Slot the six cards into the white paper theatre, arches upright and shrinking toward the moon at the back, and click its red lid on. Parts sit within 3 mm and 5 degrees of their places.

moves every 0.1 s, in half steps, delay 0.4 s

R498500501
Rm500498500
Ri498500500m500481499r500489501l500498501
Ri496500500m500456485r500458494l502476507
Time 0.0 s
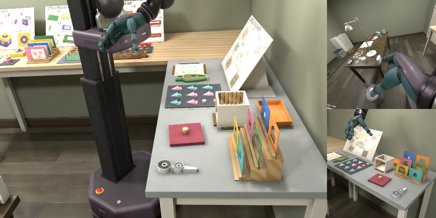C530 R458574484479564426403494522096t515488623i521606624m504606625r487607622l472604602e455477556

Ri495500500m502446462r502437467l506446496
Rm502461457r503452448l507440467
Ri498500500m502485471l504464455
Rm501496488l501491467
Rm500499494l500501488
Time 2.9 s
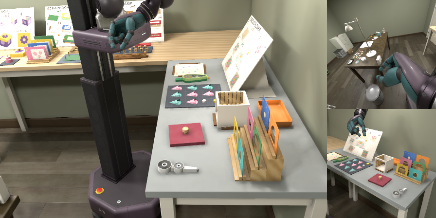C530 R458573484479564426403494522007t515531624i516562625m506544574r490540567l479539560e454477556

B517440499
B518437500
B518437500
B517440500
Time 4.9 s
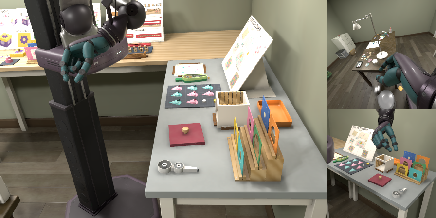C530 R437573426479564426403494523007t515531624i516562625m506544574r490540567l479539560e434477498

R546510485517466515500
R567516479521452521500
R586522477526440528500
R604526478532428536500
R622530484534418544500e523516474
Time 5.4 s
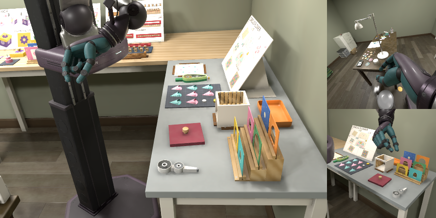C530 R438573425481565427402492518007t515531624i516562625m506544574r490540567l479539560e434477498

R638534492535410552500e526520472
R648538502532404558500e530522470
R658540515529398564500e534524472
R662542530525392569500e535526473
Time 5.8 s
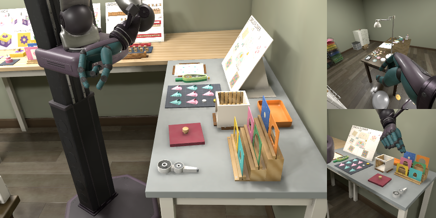C530 R455578421495576435406474477007t515531624i516562625m506544574r490540567l479539560e439480494

R665542544519388574500e536528475
R662540557510388575500e539530475
R658536568502388574500e540530477
R650532576495392572500e539530478
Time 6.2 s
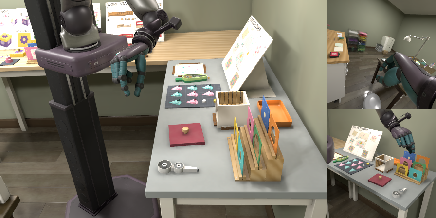C530 R481585422499586450447457427007t515531624i516562625m506544574r490540567l479539560e444484489

R639528582487396568500e537530479
R626524585480402563500e534532482
R612520583477408555500e531530484
R599516580477418548500e527528486
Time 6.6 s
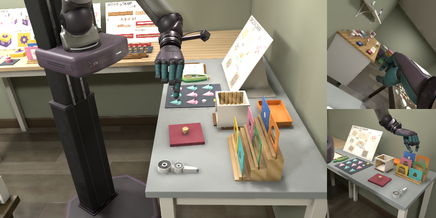C530 R509592431491588453522455413007t515531624i516562625m506544574r490540567l479539560e451489485

R585510574475428540500e526524488
R570506565476438531500e523522490
R554502554478450524500e518518491
R539502541483462518500e512514493
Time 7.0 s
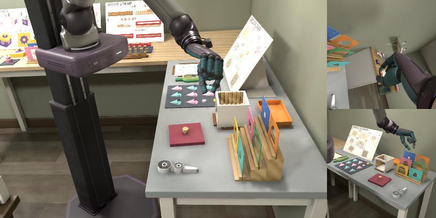C530 R530596445490578438579468447007t515531624i516562625m506544574r490540567l479539560e457494482

R524500527489476511500e508510494
Re505506496
hold
hold
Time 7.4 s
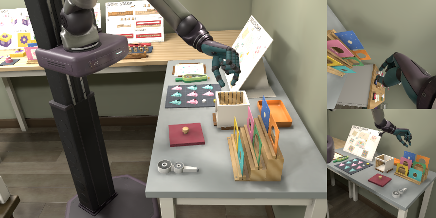C530 R543597455500567426596480482007t515531624i516562625m506544574r490540567l479539560e460497481

R497498500
hold
hold
hold
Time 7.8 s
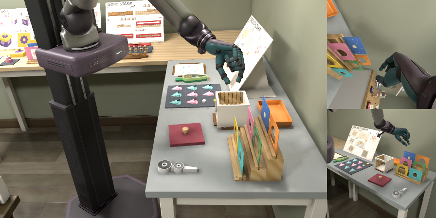C530 R545597457503565424598483490007t515531624i516562625m506544574r490540567l479539560e461498481

R514508502
R535518506
R566534510
R587544514
R598550516
R598552516
R584552514
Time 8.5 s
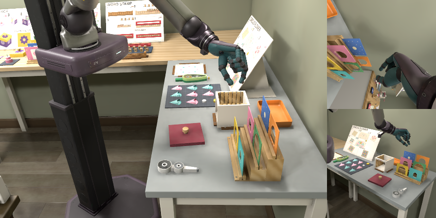C530 R549599458503565424598483490007t515531624i516562625m506544574r490540567l479539560e463500480

R564550511e551570504
R540548507
R522548503
R510546503
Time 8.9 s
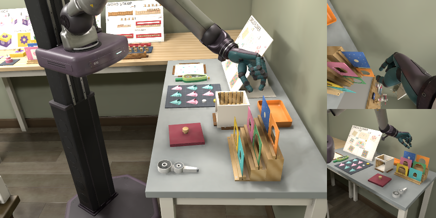C530 R567609460503565424598484490007t515531624i516562625m506544574r490540567l479539560e478514482

R501542502
R497528500
R497514500
hold
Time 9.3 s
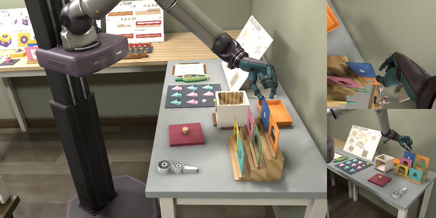C530 R573617461503565424598484490007t515531624i516562625m506544574r490540567l479539560e484523482

hold
hold
R497500500t500505500i500497500
R499502498
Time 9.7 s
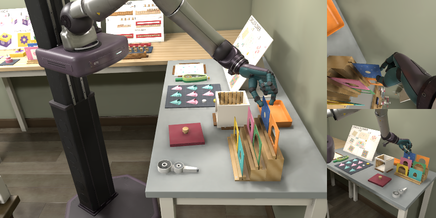C530 R574621461503565424598483490007t515531624i516562625m506544574r490540567l479539560e485526482

Rt500505500i500496500
Rt500505500i500496500
Rt500504500i500496500
Rt500505500i500496500
Rt500505500i501496500
Rt500502500i501495500
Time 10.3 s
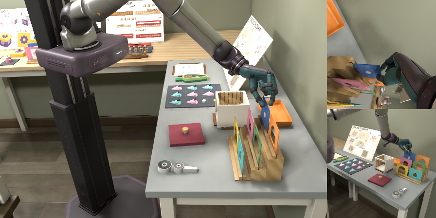C530 R574622461503565424598483490000t515536624i516558625m506544574r490540567l479539560e485527482

Rt501504498i501496498r500500499l500500499
Rt501508497i501492497m500500497r500500497l500500498
Rt502513495i502490495l501500497
Rt501512496m500500497r500500497
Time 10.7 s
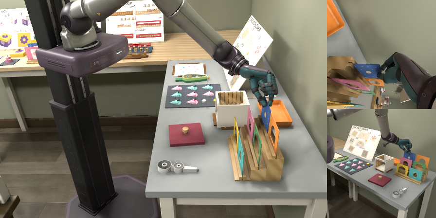C530 R574622461503565424598483490000t515540625i516555626m506544574r490540567l479539560e485527482

Rm500500497r500500497l501501497
Ri501489496m500500497r500500497
R496496498m500500497r500500497l500500498
Rm500500497r500500497l500500498
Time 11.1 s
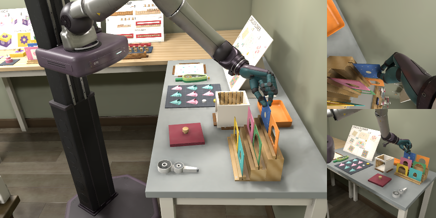C530 R574622461503565424598483490000t515541624i517553625m506544572r490540564l479539557e485527482

hold
Rt502511496m500500497r500501497l500501498
hold
Rm500500497r499501498l500501498
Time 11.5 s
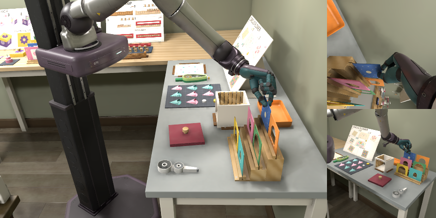C530 R574621461503565424598483490000t515542624i516554625m506544567r491540560l479540554e485526482

hold
R497486500
R497464500m500501499r500502499l500501500
R493446518
R488438550
R482450585e496464528
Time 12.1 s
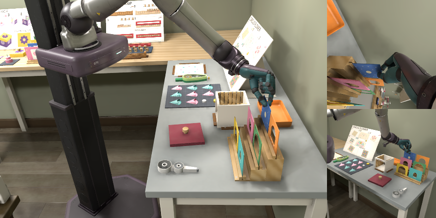C530 R574621461503565424598483490000t515542624i516554625m506544563r490541556l478541551e485526482

R478470613
R474488624500500500500
R474496631
R474498631
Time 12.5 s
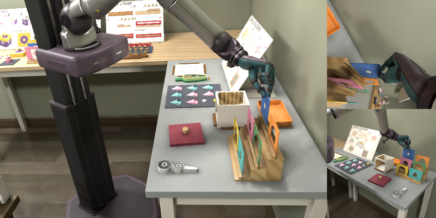C530 R573612468504565424598483491000t515542624i516554625m506545563r490543556l478542551e483519485

R473500629
R475506612e528514549
R480516586
R486520551
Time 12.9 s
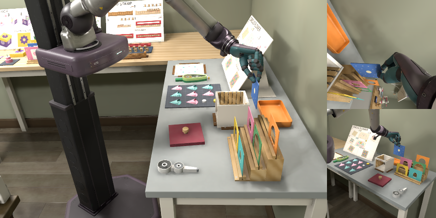C530 R569611490504565424598483491000t515542624i516554625m506545563r490543556l478542551e487517494

R493514523
hold
hold
hold
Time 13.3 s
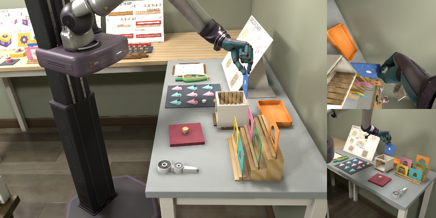C530 R566613506504565424598483491000t515542624i516554625m506545563r490543556l478542551e491520501

R494502499
R494508499502498499500
R494514499
R494518499
R494522499
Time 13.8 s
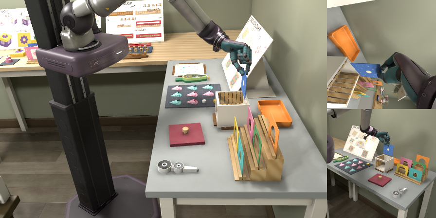C530 R566614507504565424598483491000t515542624i516554625m506545563r490543556l478542551e491520502

R497526500
R497536500
R497548500
R497566500
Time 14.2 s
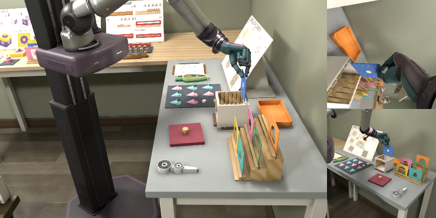C530 R565617507505565424598483491000t515542624i516554625m506545563r490543556l478542551e492522502

R497578500
R497576500
R497560500e518554504
R496538498
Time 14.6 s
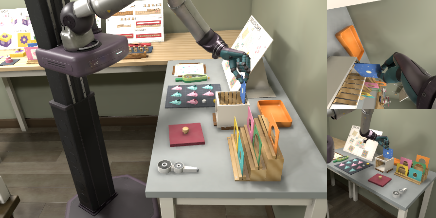C530 R565625507505565424598483491000t515542624i516554625m506545563r490543556l478542551e495528503

hold
hold
hold
R497496500t502508497i501492497
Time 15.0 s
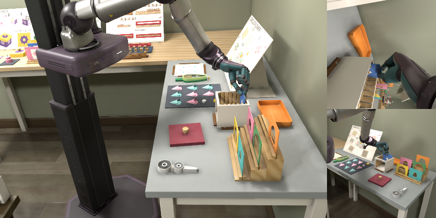C530 R565636507505565424598483491000t515542624i516554625m506545563r490543556l478542551e498535504

Rt501503499i501497499
Rt500499500i500501500
Rt500497500i500503500
Rt500495500i499505500
Rt500491500i499509500m500499505r500498504l501498503
Rt500493500i499506500m500499504r500499504l500499503
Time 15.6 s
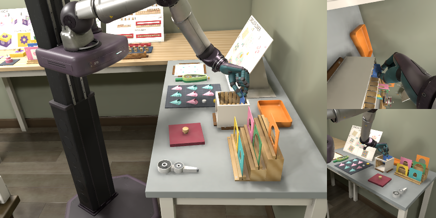C530 R565637507505565424598483491000t515541624i516554625m506545563r490543556l478542551e498537503

Rm500499507r500498507l500499504
R498486497m500500504l500499502
R498464491m500501504r500500503l500500502
R499436476i500499500m500500502r500500502l500500502
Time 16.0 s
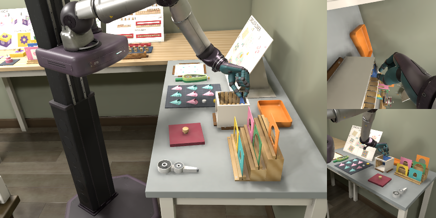C530 R565637507505565424598483491004t515534624i516561625m506544565r490541558l479541553e498537503

R499410460m500500502r500500502
R501402436m500500502r500500502l500500502
R504408414497500500500
R505430392m500500502e454450447
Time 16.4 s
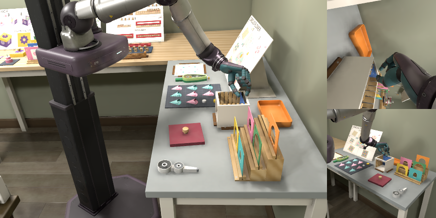C530 R565634506505565424598483491007t515531624i515563625m507544571r490541564l478540556e497533502

R509454377l501499501e459470443
R508474370497502500500e463486442
R509484367e470494448
R509488367496500501500e472500451
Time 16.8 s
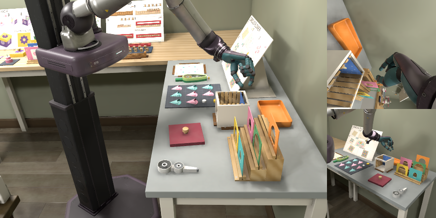C530 R566619495505565424598483491007t515531624i516562625m507544573r490541566l478540558e489521495

R509486367
R507488365496500501500
R507488365
R508492373497500500500
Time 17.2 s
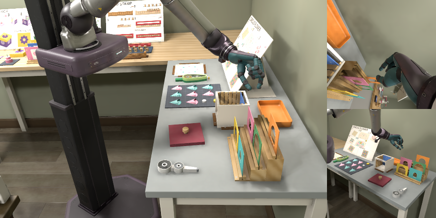C530 R568614473504564423598483491007t515531624i516562625m507544574r490540566l479539559e483518486

R508498383497500500500e482522461
R506510407
R503526435
R499538463
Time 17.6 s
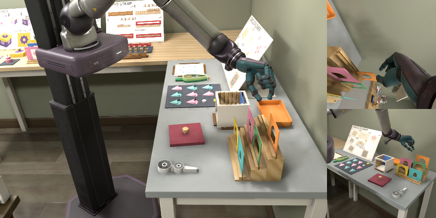C530 R570612453503562422598483491007t515531624i516562625m507544574r490540566l479539559e480519481

R498546484
R498538494
R497524500
hold
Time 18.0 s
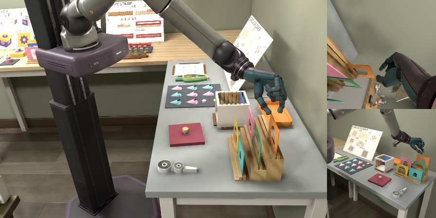C530 R571615435503561421598483491007t515531624i516562625m507544574r490540566l479539559e478524474

hold
hold
R500500500t500504500i500495500
R500502500
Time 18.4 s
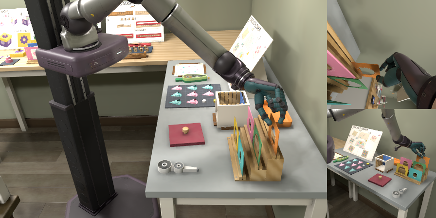C530 R571621433503561421598483491007t515531624i516562625m507544574r490540566l479539559e480528474

R500502500t500504500i501495500
Rt500504500i501495500
Rt500504500i501495500
Rt500504500i500495500
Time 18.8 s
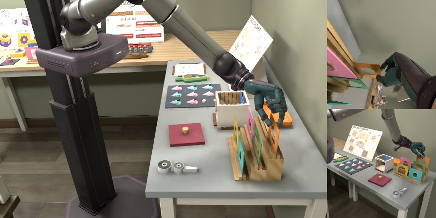C530 R572621434503561421598483491002t515534624i516558626m507544574r490540566l479539559e480528474

Rt500504500
Rt500501499
Rt500505498i501493497m500500499r500500499
Rt501509497i502489496m500500497r500500497l500500497
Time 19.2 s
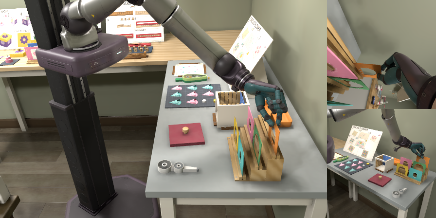C530 R572622434504561421598483491000t515538624i516554626m507544574r490540566l479539559e480529474

Rt501512496i502489496
Rm500500497r500500497l501500497
R497486500i502489496m500500497r500500497l501501498
R497466500m500500497r500500497l501501498
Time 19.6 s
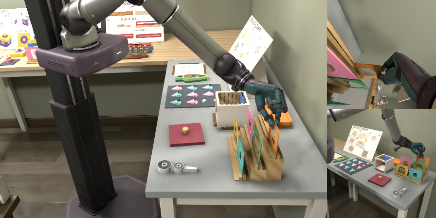C530 R572622434504561421598483491000t515539624i517551625m507544573r490540565l479539558e480529474

R497432502m500500497r500500497l500500498e482458503
R495402504m500500497r500500497l500500498
R491398525
R481420560t502511496m500500497r500501498l500501498
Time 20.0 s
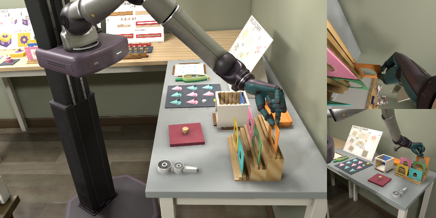C530 R572620433504561421598483492000t515540624i517551626m507544569r490540561l479540555e479527474

R474454598
R469478620e502464539
R468492628m500501498r499501499l500501499e509474538
R466498630e513482540
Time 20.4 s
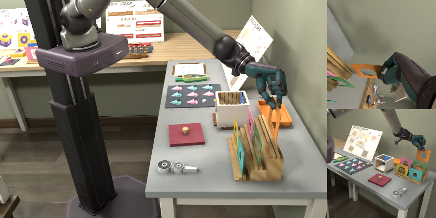C530 R571605437504561421598483492000t515540624i517551626m507544565r490541558l479541552e475516477

R464498631e517484545
R464500631r500502499e521488547
R463498629e522490549
R465498628e525494552
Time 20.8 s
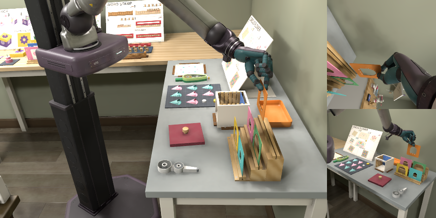C530 R567602455504561421598483492000t515540624i517551626m507545563r490542557l478542551e475511482

R465502628e527500552
R466504630e530506555
R467518621e536518553
R471538606e545534551
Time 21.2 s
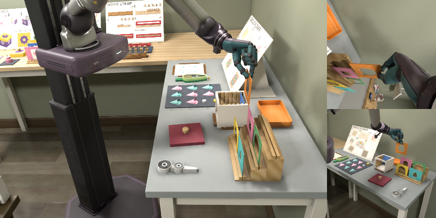C530 R561602478504561421598483492000t515540624i517551626m507545562r490543556l478542551e478508489

R477556578e546546540
R487560548e542550528
R491550522
hold
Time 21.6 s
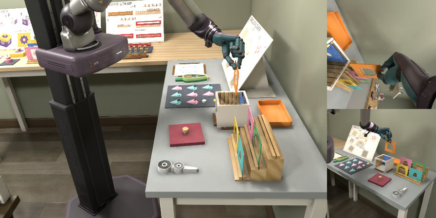C530 R555605501504561421598483492000t515540624i517551626m507545562r490543556l478542551e484509500

R496510501
hold
hold
R496504501499500496500
